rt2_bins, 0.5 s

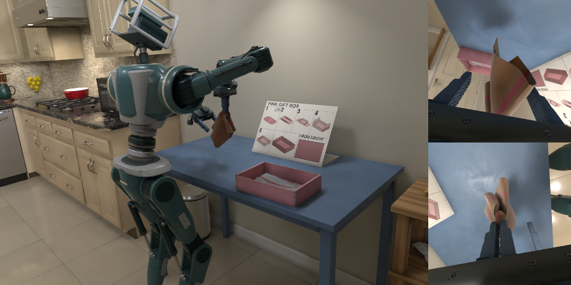R 401 -73 1079, 0 5 -100, -100 3 0, 4. L 385 1 989, 5 -81 -59, 100 7 -1, 92. Base. Camera -702 -1204 1374, 64 72 -28, 73 -68 -7

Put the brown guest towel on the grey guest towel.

0 128 128 128 128 128 128 255 121 128 128 128 128 128 48 128 128 128
